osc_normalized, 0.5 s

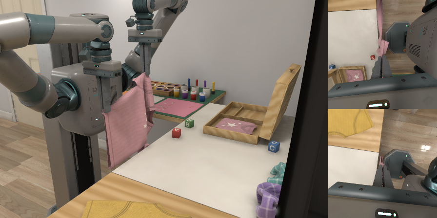R 325 -212 224, 0 0 -100, -100 0 0, 3. L 321 40 304, 0 0 -100, -99 -11 0, 5. Base. Camera 980 -897 549, -49 80 -33, 85 52 -1

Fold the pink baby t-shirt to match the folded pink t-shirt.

[0.174, 0.001, -0.121, 0.000, 0.000, 0.000, 0.99, 0.228, 0.000, -0.128, 0.006, -0.006, -0.111, 0.91, 0.000, 0.000, 0.000]
